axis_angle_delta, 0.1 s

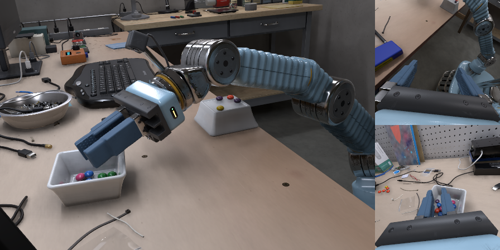R 790 9 963, 89 31 -34, 33 -94 0, 20. L 392 296 944, 27 -76 -59, -91 -40 9, 94. Camera 789 437 1165, -27 -88 -39, -95 32 -6

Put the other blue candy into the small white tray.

right position: -2.9 -1.0 3.0; rotation: -0.28 0.96 0.01 1.8; gripper: 6.0
left position: 0.0 0.0 0.0; rotation: 0.69 -0.71 0.16 0.1
